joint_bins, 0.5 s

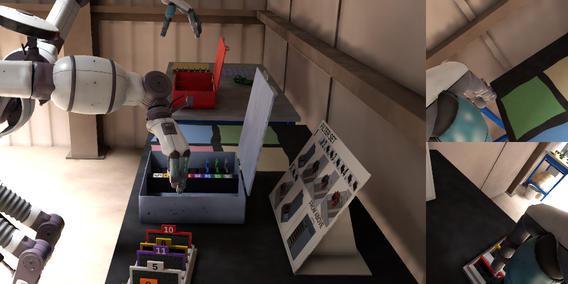R joints 8 115 24 102 -109 83 -82, 707 -624 1018, 4 -3 -100, 32 -95 4, 1, tips 22 42 153, 24 74 155, 9 54 93. L joints 21 130 40 103 111 -67 39, 686 306 1282, 0 0 -100, -100 0 0, 119, tips 21 13 152, 30 -130 154, 6 -130 154. Torso joints 305. Base. Camera 745 -1747 1535, 4 94 -34, 100 -3 3

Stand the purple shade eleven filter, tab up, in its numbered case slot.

127 124 121 92 134 146 137 4 128 128 128 128 128 128 128 128 128 128 128 128 128 128 128 128 255 128 128 128 128 128 128 128 128 128 128 128 128 128
